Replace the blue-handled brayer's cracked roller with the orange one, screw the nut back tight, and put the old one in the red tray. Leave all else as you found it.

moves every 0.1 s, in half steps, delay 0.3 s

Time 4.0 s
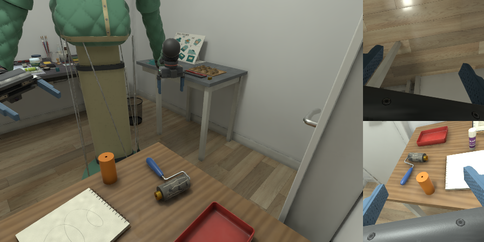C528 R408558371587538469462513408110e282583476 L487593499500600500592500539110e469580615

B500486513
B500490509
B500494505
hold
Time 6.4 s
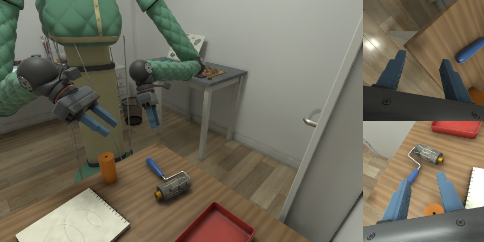C528 R459572366577563487483501401039e316584434 L477600414530586460472468410050e523567544

L492500413509554459500
L495498443506536473500
L494498473504518486500
hold
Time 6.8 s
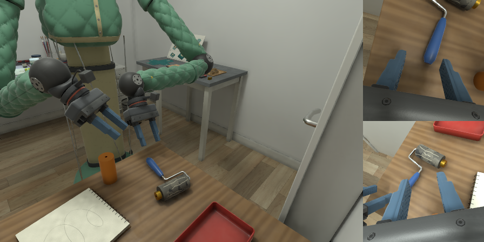C528 R462573366576564488484500401039e319583433 L476601392536579450426492433050e528560525

L497496500500502500500
hold
hold
L499498501
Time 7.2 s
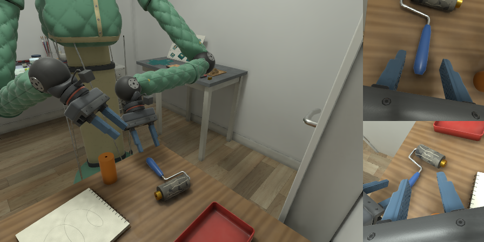C528 R462573366576564488484500401039e319583433 L476602387538577448419500442050e529557517

hold
R497496503 L497496503
hold
R497496503 L497496503
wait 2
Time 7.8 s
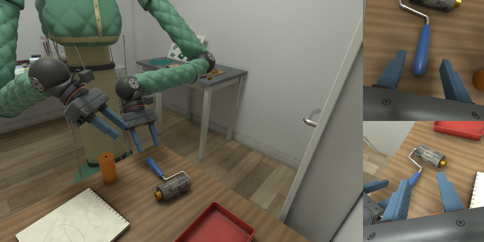C528 R461573366576564488484500401039e319583433 L476601387537577448418500443050e529556517

L500506500500500500496
L500516497
L502532496
L503542495
L502546496
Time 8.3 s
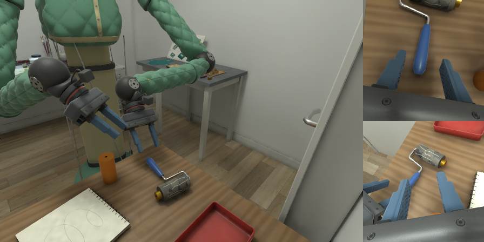C528 R461572366576564488484500401039e319584433 L476603386537577448418500443046e529557518

L500542497
L499532499
L499522501
L499508501
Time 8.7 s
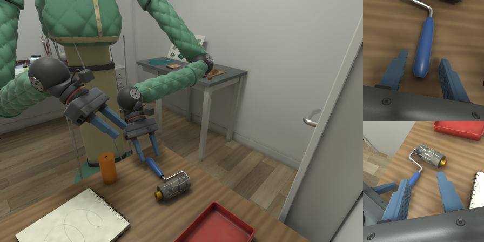C528 R461573366576564488484500401039e319584433 L477613385537577448418500442046e527559518

L499500501
hold
L499496501499500499474
hold
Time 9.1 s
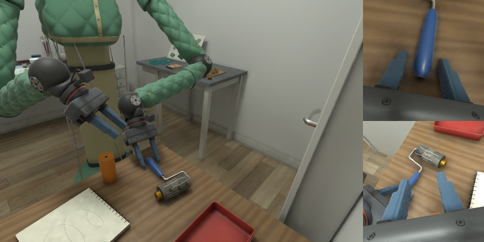C528 R461572366576564488484500401039e319583433 L477616385537577448418500442046e526560518

hold
L499498501
hold
hold
hold
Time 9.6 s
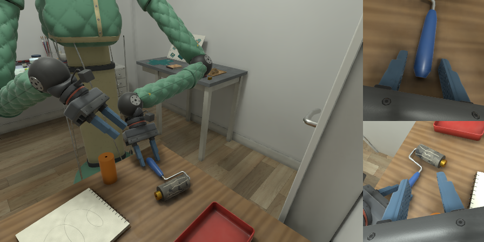C528 R461572366576564488484500401039e319584433 L477616385537576447418500442042e526560518

hold
L499496501500500500495
hold
hold
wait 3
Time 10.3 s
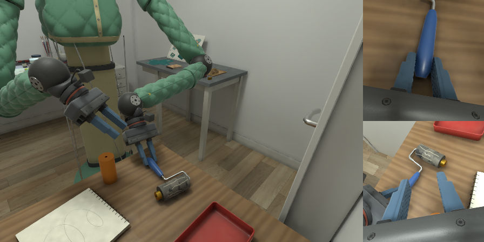C528 R461572366576564488484500401039e319584433 L477616385537576447418500443023e526560518

hold
R503498500504504502500 L501488501497502500500
R507498499513510502500 L503480503493506498500
R517500498525520504500 L507466505487510498500
R526500496536530508500 L511454506482514498500
R536500495548540511500e603504510 L521446505477518499500
R541504492555548513500e617502513 L525442501474520501500
